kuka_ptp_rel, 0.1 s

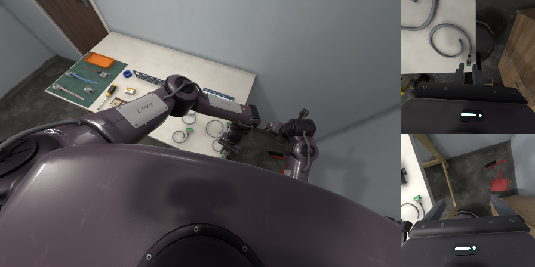R joints -13 4 8 119 -13 -87 28, 440 -288 151, 32 -12 -94, -34 -94 0, 110. L joints 68 -15 -117 55 -74 11 143, 323 -68 40, -34 13 -93, -34 -94 0, 20. Torso joints 845. Camera 112 11 752, 38 9 -92, 23 -97 0

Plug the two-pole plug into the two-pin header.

L: PTP_REL {A1 -0.49, A2 -0.39, A3 -0.38, A4 -0.97, A5 0.27, A6 0.07, A7 -0.41}
